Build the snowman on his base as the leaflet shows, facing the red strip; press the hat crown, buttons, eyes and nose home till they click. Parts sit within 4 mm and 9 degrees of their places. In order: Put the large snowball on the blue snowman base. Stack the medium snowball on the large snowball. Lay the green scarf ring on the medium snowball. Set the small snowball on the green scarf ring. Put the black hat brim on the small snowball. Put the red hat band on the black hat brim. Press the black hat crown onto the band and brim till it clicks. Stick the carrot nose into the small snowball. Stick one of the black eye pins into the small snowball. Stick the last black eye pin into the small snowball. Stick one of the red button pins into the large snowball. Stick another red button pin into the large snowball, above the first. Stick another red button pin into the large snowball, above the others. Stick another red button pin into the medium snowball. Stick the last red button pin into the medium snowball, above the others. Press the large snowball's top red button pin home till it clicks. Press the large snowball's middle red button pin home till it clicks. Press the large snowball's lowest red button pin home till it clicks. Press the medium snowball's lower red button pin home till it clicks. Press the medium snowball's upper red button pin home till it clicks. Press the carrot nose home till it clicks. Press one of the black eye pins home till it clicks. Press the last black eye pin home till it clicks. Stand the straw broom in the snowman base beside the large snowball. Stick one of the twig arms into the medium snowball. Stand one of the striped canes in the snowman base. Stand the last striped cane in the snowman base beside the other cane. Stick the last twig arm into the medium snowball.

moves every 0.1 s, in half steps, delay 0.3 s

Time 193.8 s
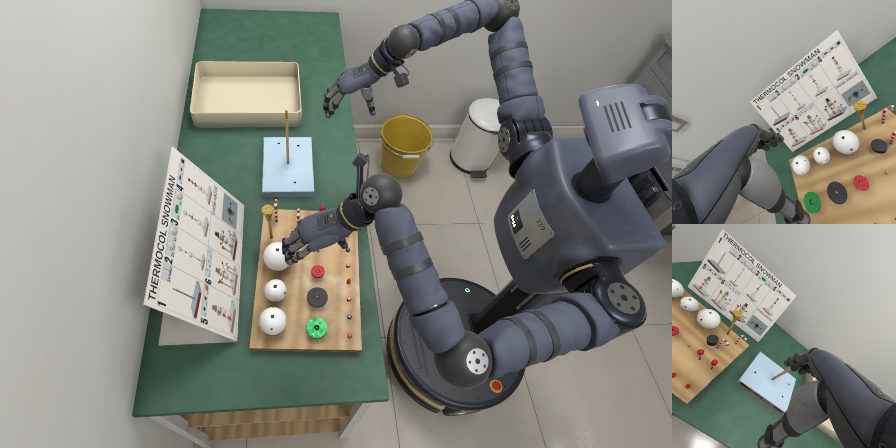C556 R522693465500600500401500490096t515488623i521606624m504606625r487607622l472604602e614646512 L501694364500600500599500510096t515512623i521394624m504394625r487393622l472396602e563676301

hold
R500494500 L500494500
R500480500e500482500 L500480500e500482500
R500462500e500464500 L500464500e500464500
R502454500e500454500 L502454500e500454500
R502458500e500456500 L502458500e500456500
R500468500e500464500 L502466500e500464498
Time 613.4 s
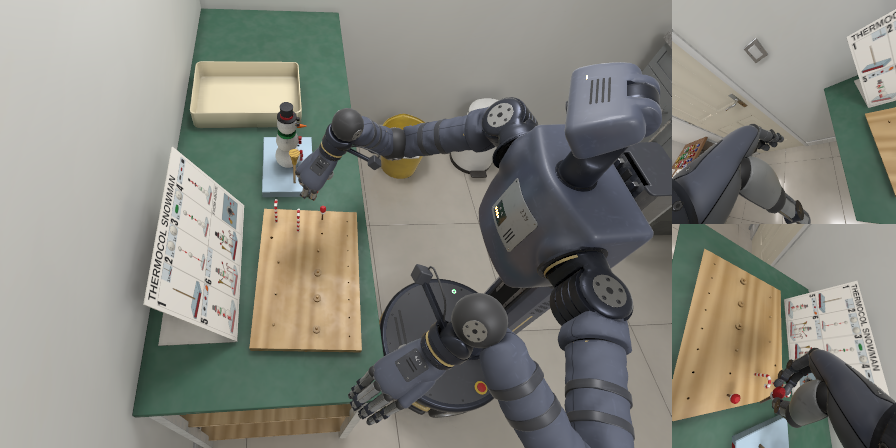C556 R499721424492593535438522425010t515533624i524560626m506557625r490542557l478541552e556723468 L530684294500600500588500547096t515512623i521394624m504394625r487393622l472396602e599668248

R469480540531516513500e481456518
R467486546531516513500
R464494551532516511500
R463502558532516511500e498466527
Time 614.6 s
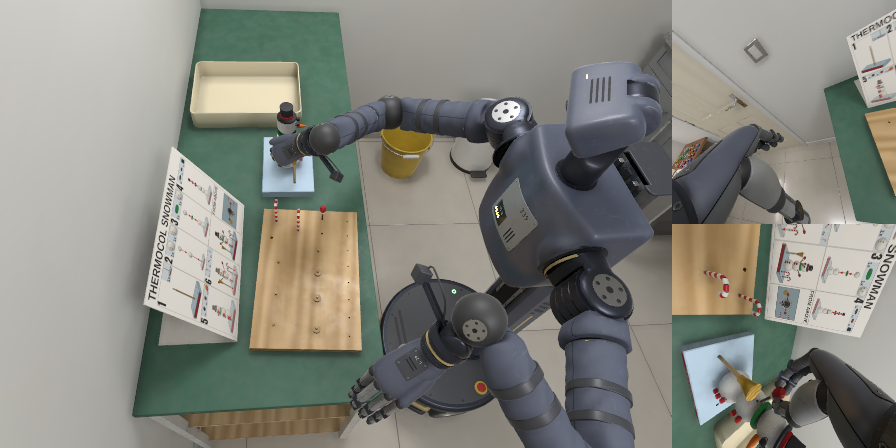C556 R481720455494558581414539466011t515533624i523560625m506557625r490542557l478541552e551706481 L530683294500600500588500547096t515512623i521394624m504394625r487393622l472396602e600667248

R500500500
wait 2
R497502503500498500500
R496504506501496502500
R494504507
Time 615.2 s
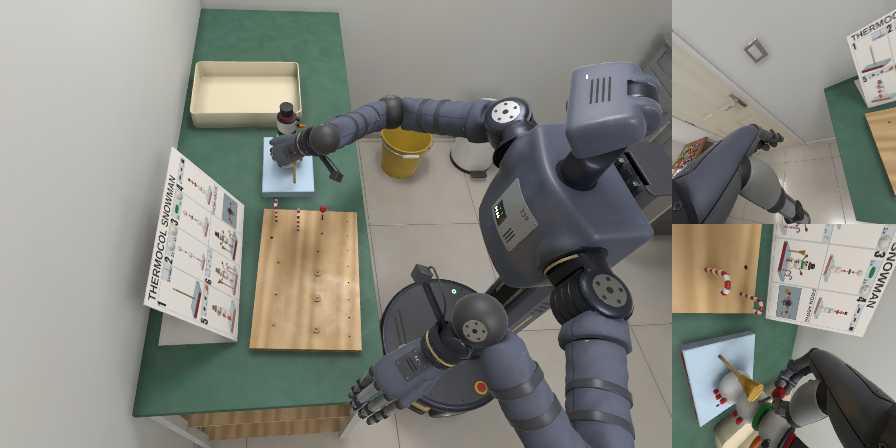C556 R481720456494558581414539466011t515533624i523560625m506557625r490542557l478541552e552706482 L530683294500600500588500547096t515512623i521394624m504394625r487393622l472396602e600667248

R496502506501498502500
R497502503
hold
hold
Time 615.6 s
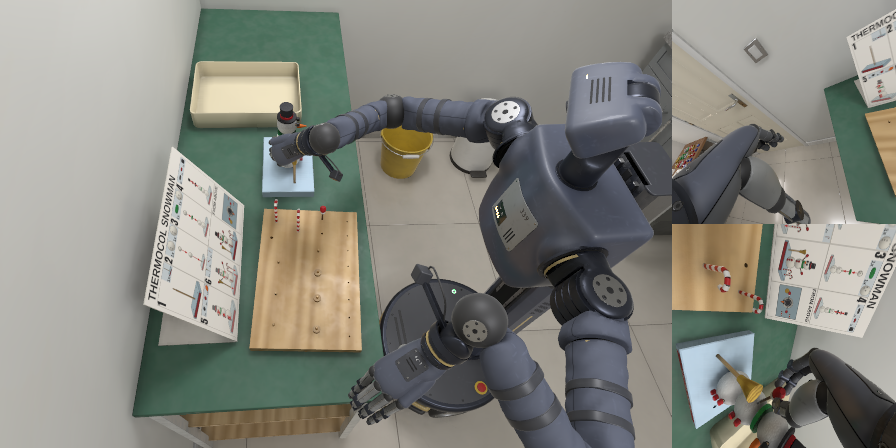C556 R480721457492557581415538465011t515533624i523560625m506557625r490542557l478541552e553707482 L530683294500600500588500547096t515512623i521394624m504394625r487393622l472396602e600667248

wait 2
R505500502498498501500
R509502505496498501500
R506504509
R499504507
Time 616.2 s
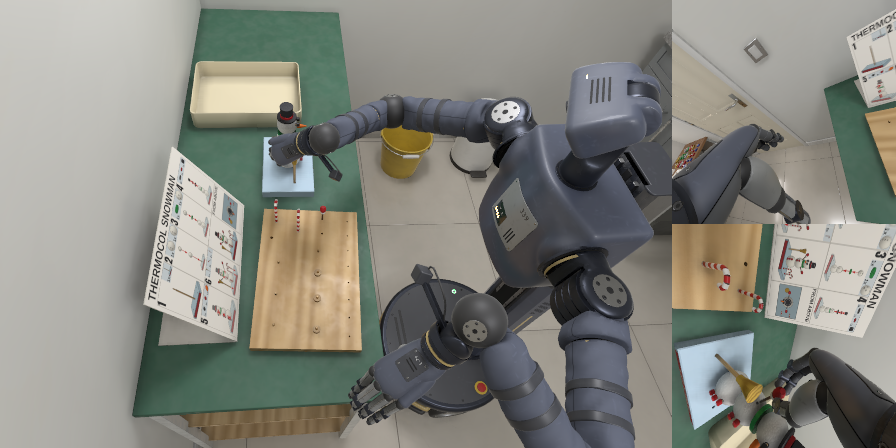C556 R479721457491557582415538464011t515533624i523560625m506557625r490542557l478541552e553707483 L530683294500600500588500547096t515512623i521394624m504394625r487393622l472396602e600667248

R497504508
R499506507
hold
hold
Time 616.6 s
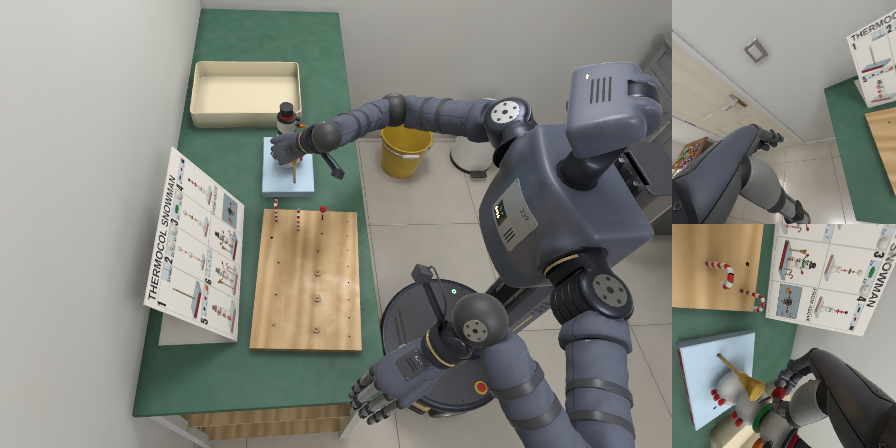C556 R480722458490559580415537463011t515533624i523560625m506557625r490542557l478541552e555707484 L530683294500600500588500547096t515512623i521394624m504394625r487393622l472396602e600667248

hold
hold
hold
R500502506
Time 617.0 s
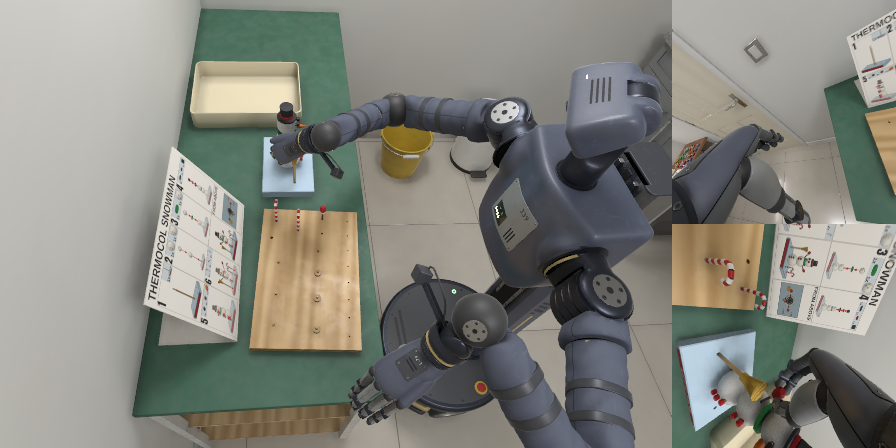C556 R480723459490559581415537463011t515533624i523560625m506557625r490542557l478541552e555707485 L530683294500600500588500547096t515512623i521394624m504394625r487393622l472396602e600667248

R500506511
R499508513
R500508511
R499506509
R500504504
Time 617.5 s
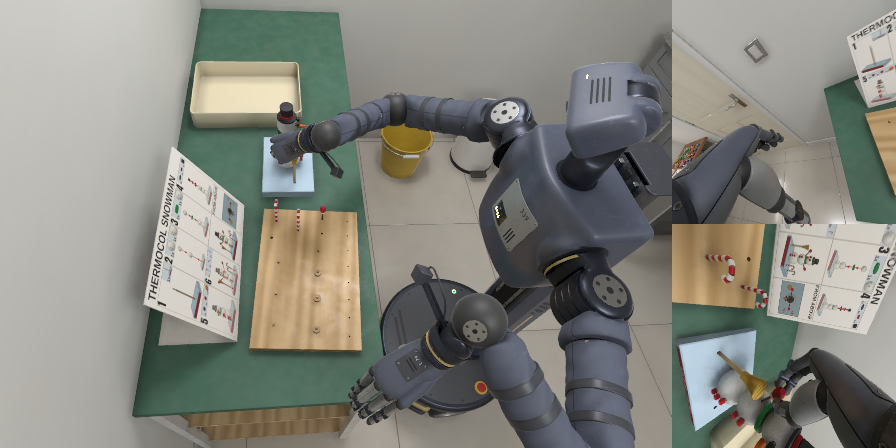C556 R480724460490558581415537463011t515533624i523560625m506557625r490542557l478541552e556707486 L530683294500600500588500547096t515512623i521394624m504394625r487393622l472396602e600667248

hold
hold
hold
hold
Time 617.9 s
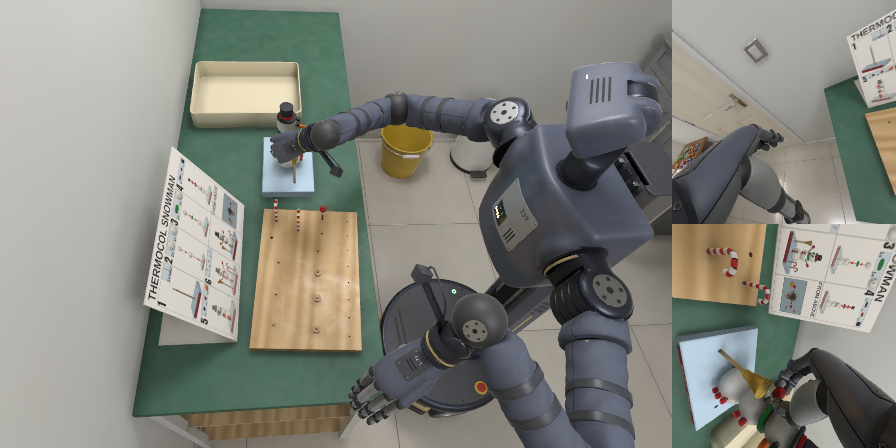C556 R480725462490558581415537463011t515533624i523560625m506557625r490542557l478541552e557708487 L530683294500600500588500547096t515512623i521394624m504394625r487393622l472396602e600667248

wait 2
R501500502
hold
R499502503t500507498m500498499
hold
R500500500
hold
Rt500505499i500496499m500498499
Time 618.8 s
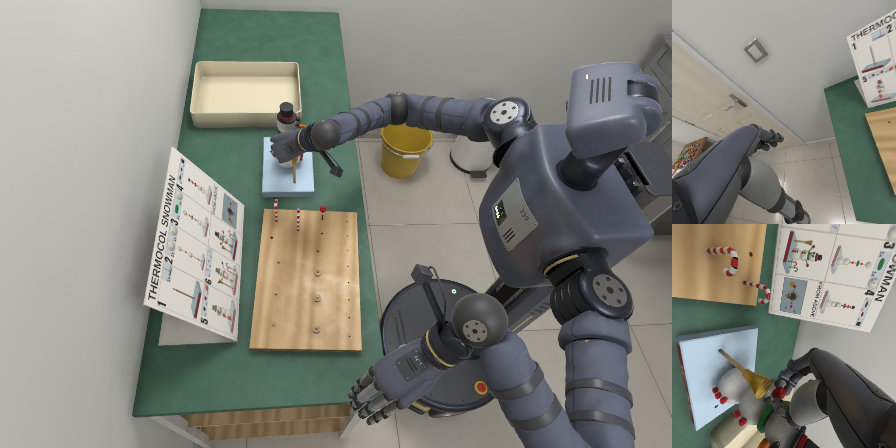C556 R480725462490559580415537463011t515533624i523560625m506557625r490542557l478541552e557708487 L530683294500600500588500547096t515512623i521394624m504394625r487393622l472396602e600667248

Rt500502500i500499500m500499500
Rt500499500i500501500m500501500
Rt500498500i499502500m500502500
Rt500497500i500504500m500504500
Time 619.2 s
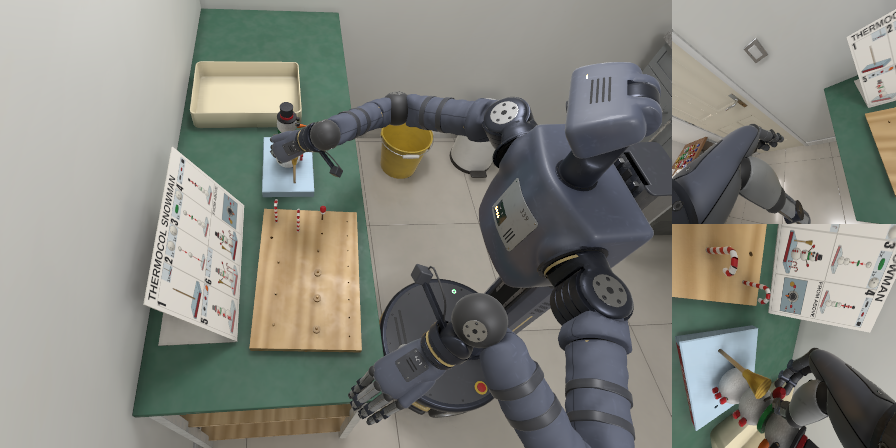C556 R480725462490558581415537463011t514533624i523560625m506557625r490542557l478541552e557708487 L530683294500600500588500547096t515512623i521394624m504394625r487393622l472396602e600667248

Rt500496500i500504500m500505500
Rt501489500i500511500m500514500r500499504l500500502
Rt501491500l500500503
Ri500507500l501498505
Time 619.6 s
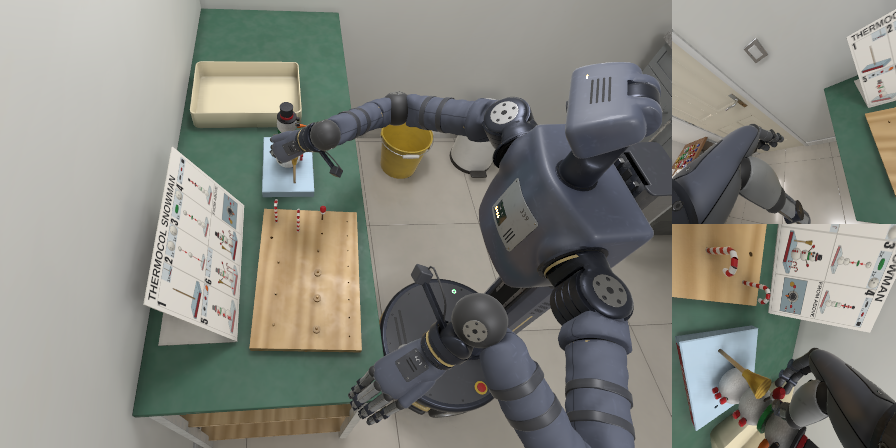C556 R480725462490558581415537463015t514530624i523562625m506559625r490542557l478541552e557708487 L530683294500600500588500547096t515512623i521394624m504394625r487393622l472396602e600667248

Rr500500502l500499503
Rr500500502
Rr500500502l500500502
Rr500500502
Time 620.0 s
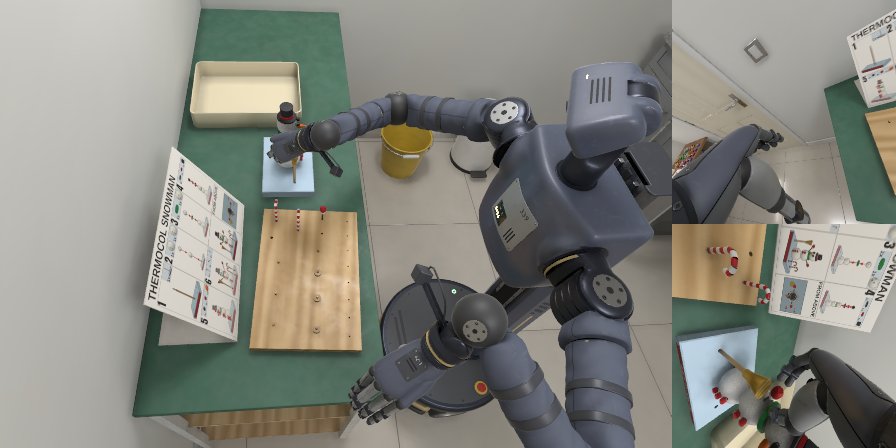C556 R480725462490558581415537463037t515521624i523573625m506573625r490541561l478541555e557708487 L530683294500600500588500547096t515512623i521394624m504394625r487393622l472396602e600667248

Rr500500502
Rr500500502l501500501
hold
Rr500500501
R502498499l500499501
R502490488
R503480475
R503472460
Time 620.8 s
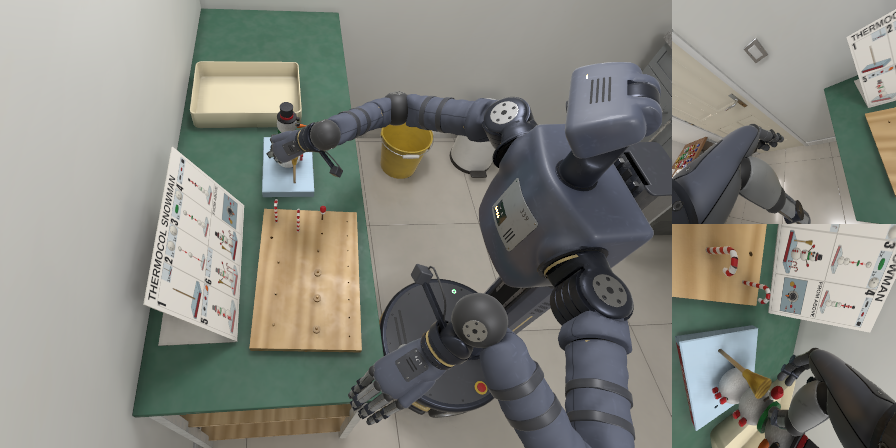C556 R480725462490558581415537463038t515520624i523573625m506573625r490541565l479540559e557708487 L530683294500600500588500547096t515512623i521394624m504394625r487393622l472396602e600667248

R506470455
R504472462
R504478473
R503488486
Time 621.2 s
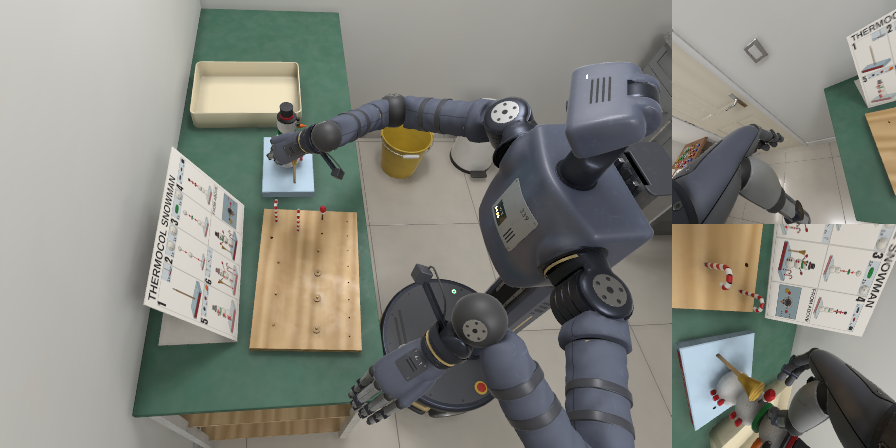C556 R480721456490559580415537463038t515520624i523573625m506573625r490541566l478539560e554707484 L530683294500600500588500547096t515512623i521394624m504394625r487393622l472396602e600667248

hold
hold
hold
Rt500497501i500505501m500496498
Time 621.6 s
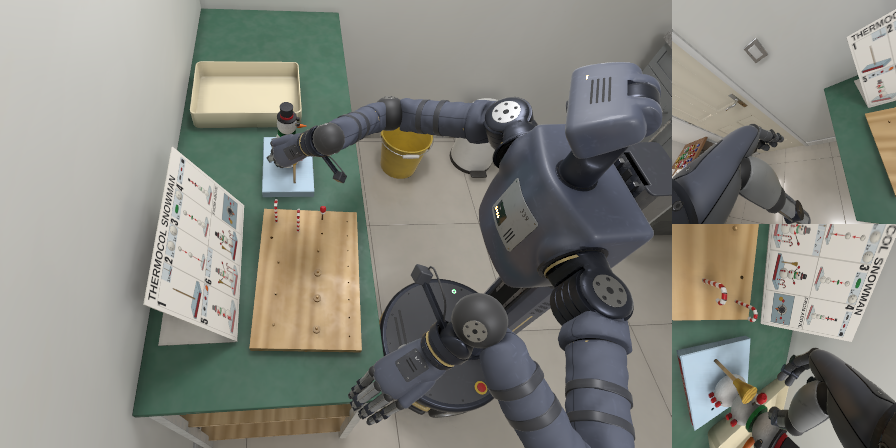C556 R481717451490558581415537463038t515520624i523573625m506573625r490541566l478539560e551706480 L530683294500600500588500547096t515512623i521394624m504394625r487393622l472396602e600667248

Rt500487502i497515502m499483487
Rt500476500i495525500m499471467
Rt500473498i493524498m500477459
Rt500480497i494517497m501489465
Rm501498485
Rm501499494
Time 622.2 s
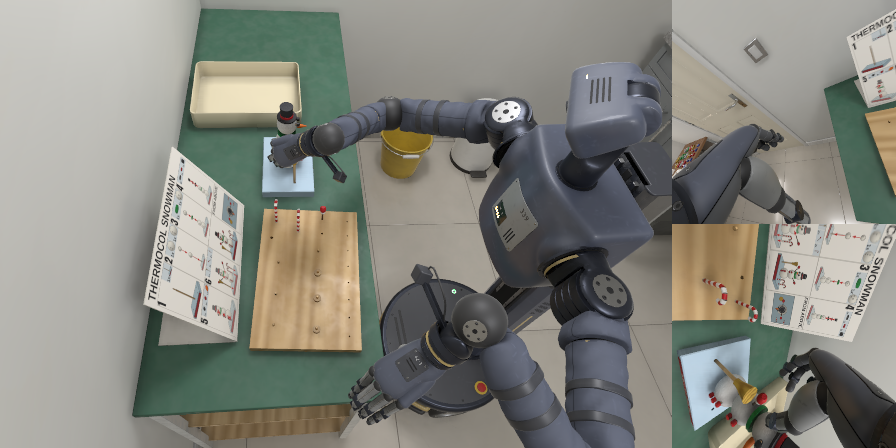C556 R481717451490558581415537463049t515507626i521589627m505554610r490541566l478539560e551706480 L530683294500600500588500547096t515512623i521394624m504394625r487393622l472396602e600667248

R500500500m500500497
hold
hold
hold
